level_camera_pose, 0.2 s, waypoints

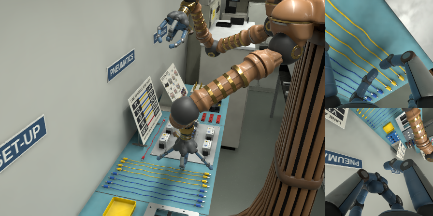R 29 383 1537, -46 71 -53, -1 -60 -80, 0, tips 0 16 154, 30 0 179, 0 -14 123, -30 0 179. L 143 1016 1348, 0 100 0, 27 0 96, 12, tips 0 16 163, 146 0 157, 0 -16 162, -146 0 157. Base. Camera 1071, 1 44 90, 100 -2 0
R507596634454571447499440420000t500500500i500500500m500500500r500500500 L536754587500600500527500596012t500500500i500500500m500500500r500500500 B500500500

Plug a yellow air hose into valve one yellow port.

R505598631447561442497430429000t500518475m500493497 L536754587500600500526500597013t500501500i500500501
